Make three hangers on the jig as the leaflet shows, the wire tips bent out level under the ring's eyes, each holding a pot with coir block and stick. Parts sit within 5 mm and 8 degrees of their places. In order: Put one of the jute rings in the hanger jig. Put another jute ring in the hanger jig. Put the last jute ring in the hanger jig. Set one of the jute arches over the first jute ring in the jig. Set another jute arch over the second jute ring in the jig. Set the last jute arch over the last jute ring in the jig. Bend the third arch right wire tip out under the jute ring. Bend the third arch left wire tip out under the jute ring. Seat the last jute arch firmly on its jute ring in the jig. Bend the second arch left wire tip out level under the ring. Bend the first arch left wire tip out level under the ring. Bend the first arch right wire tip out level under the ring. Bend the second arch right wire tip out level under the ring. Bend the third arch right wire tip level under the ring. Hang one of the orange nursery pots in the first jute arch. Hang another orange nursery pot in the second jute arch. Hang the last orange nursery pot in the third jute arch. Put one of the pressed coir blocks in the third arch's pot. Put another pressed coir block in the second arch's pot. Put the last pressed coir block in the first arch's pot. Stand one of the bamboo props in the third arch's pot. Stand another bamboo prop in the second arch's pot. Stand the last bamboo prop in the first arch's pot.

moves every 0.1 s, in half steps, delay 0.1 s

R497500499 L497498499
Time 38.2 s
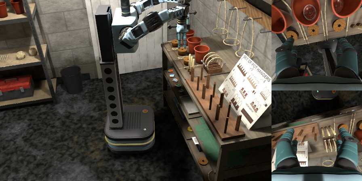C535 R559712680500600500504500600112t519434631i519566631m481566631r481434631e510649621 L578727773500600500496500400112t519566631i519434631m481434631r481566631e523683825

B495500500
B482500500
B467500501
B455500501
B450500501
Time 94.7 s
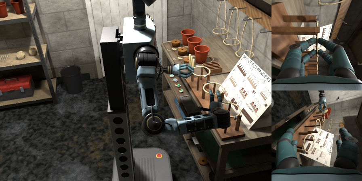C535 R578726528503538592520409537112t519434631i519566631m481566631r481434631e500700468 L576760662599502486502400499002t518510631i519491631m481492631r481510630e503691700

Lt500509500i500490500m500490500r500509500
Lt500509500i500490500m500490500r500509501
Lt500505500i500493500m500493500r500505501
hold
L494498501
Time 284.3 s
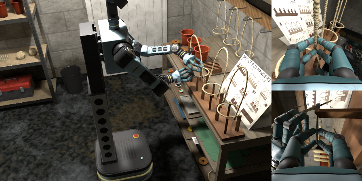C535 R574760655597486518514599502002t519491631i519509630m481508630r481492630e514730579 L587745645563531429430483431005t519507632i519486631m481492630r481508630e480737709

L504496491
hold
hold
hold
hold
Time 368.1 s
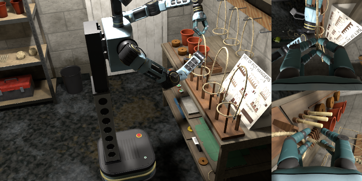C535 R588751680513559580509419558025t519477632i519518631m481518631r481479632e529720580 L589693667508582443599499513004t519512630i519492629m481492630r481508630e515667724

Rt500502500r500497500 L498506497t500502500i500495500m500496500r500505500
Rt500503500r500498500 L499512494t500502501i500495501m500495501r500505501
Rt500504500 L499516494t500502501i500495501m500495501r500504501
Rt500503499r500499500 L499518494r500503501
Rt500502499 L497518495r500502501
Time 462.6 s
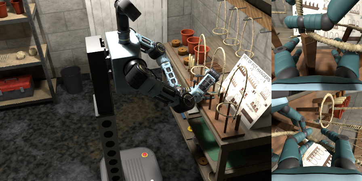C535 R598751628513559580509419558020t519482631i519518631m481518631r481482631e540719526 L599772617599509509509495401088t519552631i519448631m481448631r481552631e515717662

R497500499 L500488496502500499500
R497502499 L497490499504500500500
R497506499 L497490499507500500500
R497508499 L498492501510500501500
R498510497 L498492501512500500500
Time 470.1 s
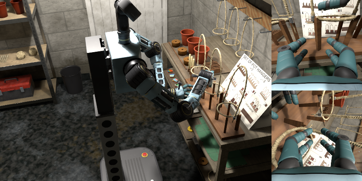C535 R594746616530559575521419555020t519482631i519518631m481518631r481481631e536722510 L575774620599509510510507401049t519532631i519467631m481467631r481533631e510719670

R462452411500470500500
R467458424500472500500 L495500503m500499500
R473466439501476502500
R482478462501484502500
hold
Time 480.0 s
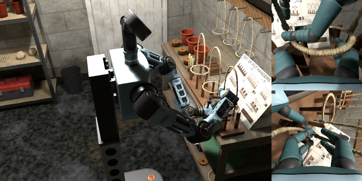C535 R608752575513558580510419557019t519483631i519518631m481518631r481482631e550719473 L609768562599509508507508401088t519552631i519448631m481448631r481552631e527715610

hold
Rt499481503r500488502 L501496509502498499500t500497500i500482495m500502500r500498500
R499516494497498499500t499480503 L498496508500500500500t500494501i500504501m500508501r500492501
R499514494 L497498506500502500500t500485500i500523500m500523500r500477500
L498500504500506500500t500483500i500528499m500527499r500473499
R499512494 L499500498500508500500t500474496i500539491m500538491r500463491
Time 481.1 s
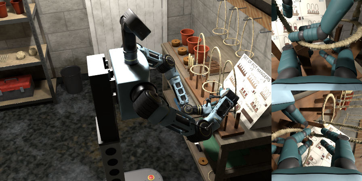C535 R608752575512559580509419558024t519478632i519518631m481518631r481478632e550718473 L608769564600509501501506400038t519529630i519476630m481476630r481522630e526713613

Rt500501500i500496499m500496499r500503499 L499504498t500508501i500483502m500482502r500515502
R500504496t500509497i500489496m500489496r500516495 Li500488500m500488500r500508500
R498502497t500514495i500482493m500482493r500525492 L498502501i500491500m500493500
R497496499t500500501i500504501m500504501r500502500 L498502501i500499500m500500499
R496490500 Li500503500m500502500
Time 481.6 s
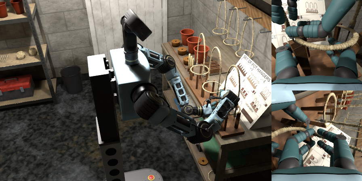C535 R608752574512559580509419558002t519489628i519506627m481506627r481491627e550719472 L609769563600509501501506400062t519537631i519459631m481460631r481537631e526714613

R496490500 L497502499m500502500
R498490501
R498492501t500499500
Li500501500
hold
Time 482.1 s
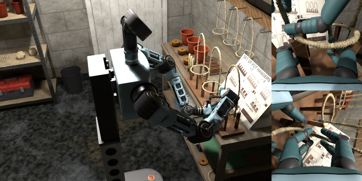C535 R608751574512559580509419558020t519482631i519518631m481518631r481483631e551718472 L609770564600509501501506400059t519537631i519462631m481462631r481538631e526714613

hold
hold
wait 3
R499498503 L499502498497504499500t500503500i500498500m500498500r500503500
R500498507 L497504495496506500500t500506500i500495500m500495500r500505500
R500498512 L496506493496510500500r500505500e504494500
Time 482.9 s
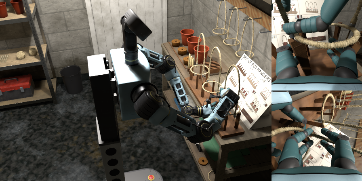C535 R608750575512559580509419558020t519482631i519518631m481518631r481482631e551718473 L609770563600509500499505400063t519540631i519460631m481460631r481540631e526714613

R498498513 L496508493496512500500t500505500i500495500m500495500r500505500
R499498514 L496506493496516500500t500504500i500496500m500495500r500505500
R500498512 L494506494496516500500t500505500i500494500m500494500r500506500
R500500512 L491506493496516500500t500504500
R500500512 L491506493496518500500t500505500i500494500m500495500r500505500
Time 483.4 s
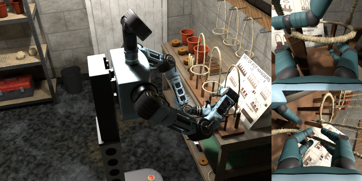C535 R609751577512559580509419558020t519482631i519518631m481518631r481482631e551717475 L608772562599509491490502400076t519547631i519454631m481454631r481546631e526713614

R499500510 L492504495497516499500i500496500
R500500507 L494504497498516501500t500503500i500497500m500497500r500503500
R498502504 Lm500498500
L495500496500508500500t500502500i500497500m500497500r500503500
R497504499 L496498498
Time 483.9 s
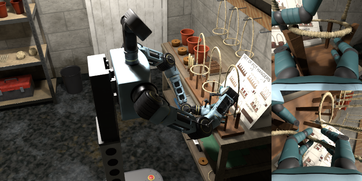C535 R609751579512559580509419558020t519482631i519518631m481518631r481482631e551717477 L607773561598509480480500402086t519551632i519449631m481449631r481551631e526712616

R497506499 L497498499500500500500t500504500i500496500m500496500r500504500
R498510497 L498498501500496500500
R498510497 L499498503500494500500t500504500i500495500m500495500r500505500
R497512495 L499498503500494500500t500504500i500494500
R497512495r500498501 L502498503500494500500t500506499i500491499m500495500r500505500
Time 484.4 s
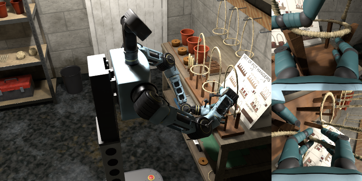C535 R609752579512559580509419558018t519484631i519518631m481518631r481484630e551717477 L607773561598509481481500402092t519555632i519447632m481444631r481555631e526712616

R500512496r500497501 L502498503500492500500t500506499i500490498m500497500r500506500
R500512496t499496500r500495501 L500498504t499506498i500488497r500506499
R500512496t499494501r500494502 Lt499506499i500486497
Rr500493502 Li500484496r500505499
Rt500492502r500492502 Lt500505499i500482495r500505499
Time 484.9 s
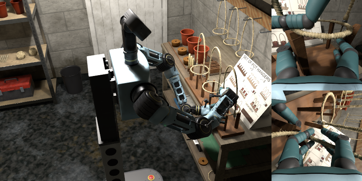C535 R608753579512559580509419558015t518487630i519518631m481518631r481486630e551718478 L607772562598509485485500401093t518559632i519449634m481440631r481558632e526712616

Rt500491502r500491502 L501498502500498500500t500505498i500480494r500505498
Rt500490503r500490503 Li500479493r500505498
Rt500489503r500489503 Lt500501500i500492498m500504501r500499500
Rt500488502r500488503 Lt500495501i500502500m500511502r500492502
Rt500488502 Lt500494501i500504500r500491502
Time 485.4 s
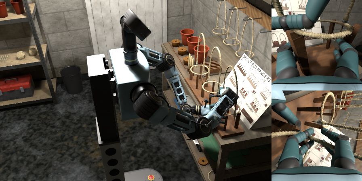C535 R609753579512559580509419558017t518485630i519518631m481518631r481485630e551718478 L607772562598509485485500401095t518559632i519448634m481442632r481558632e526712616

Rt500488502r500488502 L501500502500498500500t500496501i500502500m500506501r500493501
R499514494r500489502 L501498502500496500500t500502500i500495499m500497500r500502500
Rt500489502r500489502 L501496502t500508499i500487498m500489499r500511499
R498516492 L502494503500496500500t500509498i500485497m500487498r500513498
L501494506500496500500t500508499i500482496m500489498r500511498
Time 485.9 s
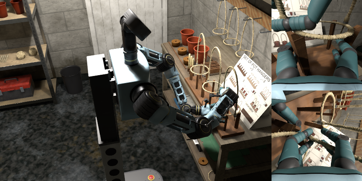C535 R609752579512559580509419558019t518483631i519518631m481518631r481483631e551717478 L607772562599509487487500401094t518559632i519450634m481443633r481557633e526712615

L502490508i500480495
Rr500489502 L502488508499496498500t501506499i500476493m500496499r500506498
Rt500488502 L502486508t501506498i500473491r500506498
R498516492 L501486509i500473490r500506498
Rt500488503r500488503 L502484511502498499500t500505498i500472489r500506498
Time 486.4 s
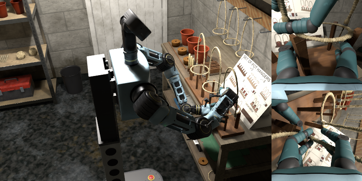C535 R608752578512559580509419558019t518483631i519518631m481518631r481483631e551718477 L607771563599509489489500401103t519564632i519445634m481434631r481563632e526712616

Lt500505498i500473488r500506498
L501488509i500474487r500506498
L501490509502500499500i500476486
Li500476486
Li500477486
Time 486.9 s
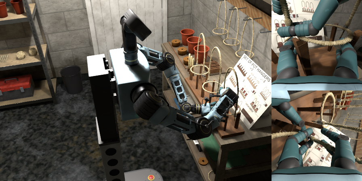C535 R608752578512559580509419558020t518482632i519518631m481518631r481482631e551718477 L607770563599509490490500401112t518567631i519435632m481434631r481566632e526711617

Rr500488502 L500494504r500505498
hold
Rt500488501
Li500484490r500504497
Rr500487502 Lt501501499i500487491
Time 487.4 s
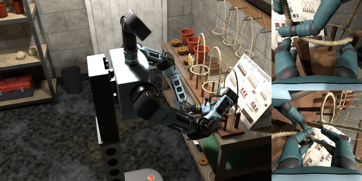C535 R608752578512559580509420559020t519482631i519518631m481518631r481483631e551718477 L607770564599509489489500401112t518568630i519426628m481434631r481567631e526711617

Li500489493r500503498
Lt501500500i500492495
Li500493496
L500494504t500498501i500496497m500501500r500501499
L499490505t499497501i500498498
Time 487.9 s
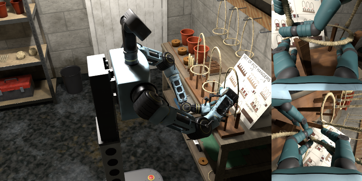C535 R608752578512559580509420559020t519482631i519518631m481518631r481482631e551717477 L607769564599509489489499401112t519568630i519426627m481434631r481567630e526711617

R497516495r500487501 L500488507506498499500t499496501i500507503m500504501r500496501
Rt500488502 L500488507511498498500t499493502i500515506m500510503r500488504
L501488506512498497500t500499500i500506503m500501500r500497501
L502488503515498498500i500503501m500498499
Li500498499
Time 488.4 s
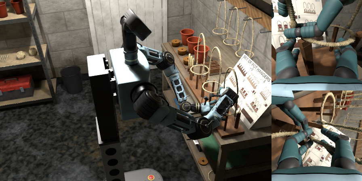C535 R608752578512560579509420559020t519482631i519518631m481518631r481483630e551717477 L607769565599509491490502400107t519563632i519439632m481440632r481561632e525711618

Rr500486503 L502490499511500498500
Li500496499
Rr500485504 Li500495498m500499500
Li500495498
R496518498 L500494500i500495498
